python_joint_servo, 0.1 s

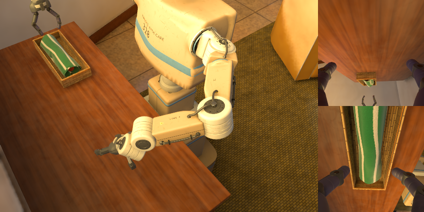R joints 127 54 -133 72 -81 38 -79, 398 -464 170, -1 26 -96, -100 -3 0, 71, tips 0 -44 146, 0 43 147. L joints 103 51 -113 88 -47 38 -41, 439 236 126, 0 -65 -76, 100 0 0, 119, tips 0 68 146, 0 -67 147. Torso joints 519. Base. Camera 627 798 1059, -35 -51 -78, -83 56 0
right.servo_j([2.215, 0.947, -2.329, 1.257, -1.410, 0.665, -1.381])
right.gripper.move(0.071)
right.move_thumb(0.000, -0.044, 0.146)
right.move_index(0.000, 0.043, 0.147)
left.servo_j([1.796, 0.889, -1.968, 1.539, -0.819, 0.662, -0.716])
left.gripper.move(0.119)
left.move_thumb(0.000, 0.068, 0.146)
left.move_index(0.000, -0.067, 0.147)
torso.move(0.519)
base.move(0.000, 0.000, 0.000)

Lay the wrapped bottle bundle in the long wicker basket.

right.servo_j([2.212, 0.942, -2.331, 1.251, -1.411, 0.667, -1.385])
right.gripper.move(0.070)
right.move_index(0.000, 0.044, 0.146)
left.servo_j([1.797, 0.889, -1.968, 1.540, -0.820, 0.662, -0.716])
left.gripper.move(0.120)
left.move_index(0.000, -0.068, 0.147)
